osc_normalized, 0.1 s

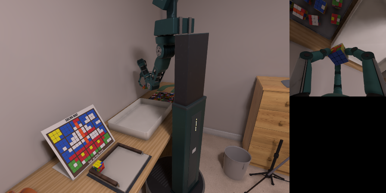R 483 -141 996, -4 8 -100, -38 92 9, 45, tips 0 -31 152, 26 15 152, -27 16 152. Base. Camera -584 768 1443, 71 -60 -38, -66 -75 -7

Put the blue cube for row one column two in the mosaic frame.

[-0.047, 0.169, -0.020, -0.035, -0.164, -0.090, 0.60, 0.000, 0.000, 0.000, 0.000, 0.000, 0.000, 0.000, 0.000, 0.000, 0.000, 0.000, 0.000]
